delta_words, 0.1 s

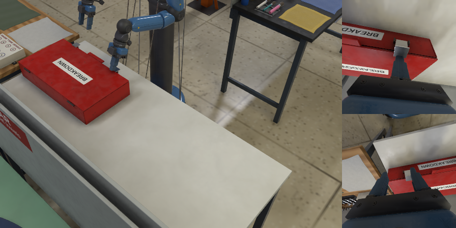R -456 1135 1772, -20 95 -22, 74 0 -68, 60. L -268 1183 1454, -29 90 -33, 75 0 -67, 0. Base. Camera 1305, 2 72 69, 100 -3 0

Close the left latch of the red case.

R left 2 down 1 near 2 tipaway 0 L left 4 down 12 near 4 tipaway 0 B500500500
